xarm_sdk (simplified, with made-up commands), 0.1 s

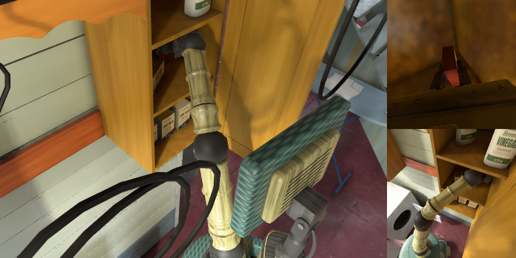R 447 -468 1729, 63 -63 -46, -70 -71 0, 25. Camera 93 529 2366, 15 -69 -71, -96 -28 6
arm.set_servo_cartesian([447.0, -468.3, 1728.9, 179.6, -62.3, -44.5])
arm.set_gripper_position(191)

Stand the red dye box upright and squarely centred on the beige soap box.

arm.set_servo_cartesian([439.7, -459.8, 1735.4, 179.0, -63.2, -46.4])
arm.set_gripper_position(186)
